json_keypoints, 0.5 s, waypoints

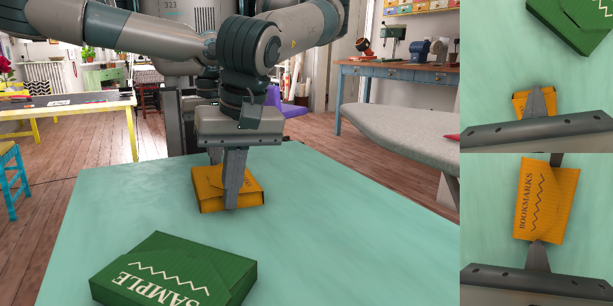R 512 2 13, 1 0 -100, 5 -100 0, 0. L 694 0 25, -21 -9 -97, 5 -100 8, 0. Base. Camera 1181 -84 280, -93 17 -33, 19 98 -4
{"right": {"points": [510.3, 1.8, 132.9, 511.2, 11.9, 12.9, 512.2, -8.0, 12.9]}, "left": {"points": [718.7, 10.8, 141.5, 694.1, -10.3, 25.5, 693.1, 9.6, 23.9]}, "base": [0.0, 0.0, 0.000]}

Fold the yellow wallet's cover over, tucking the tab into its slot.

{"right": {"points": [511.6, 1.6, 133.8, 513.4, 11.8, 13.8, 514.4, -8.2, 13.8]}, "left": {"points": [721.4, 10.3, 136.5, 689.9, -10.3, 22.1, 689.0, 9.6, 20.5]}, "base": [0.1, 0.0, 0.000]}
